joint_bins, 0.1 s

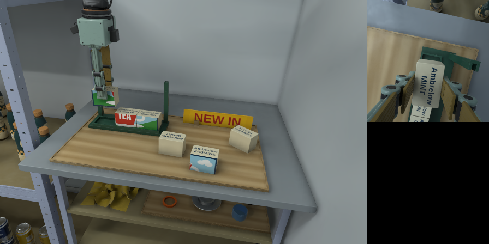R joints -6 48 78 -1 54 92, 942 94 159, 0 -1 -100, 100 7 0, 49. Torso joints 151. Camera 116 -294 520, 87 11 -48, 15 -99 5

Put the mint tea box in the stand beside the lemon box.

128 129 130 128 124 131 70 128
